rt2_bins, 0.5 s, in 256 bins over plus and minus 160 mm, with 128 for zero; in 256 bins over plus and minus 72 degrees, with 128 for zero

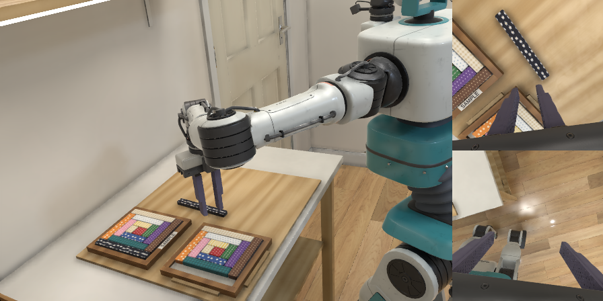R 316 -197 251, 0 0 -100, 0 -100 0, 128. L 347 442 63, -1 0 -100, -14 -99 0, 34. Camera -473 916 669, 75 -50 -43, -59 -80 -11

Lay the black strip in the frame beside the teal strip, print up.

0 128 128 128 128 128 128 0 187 117 113 127 128 173 188
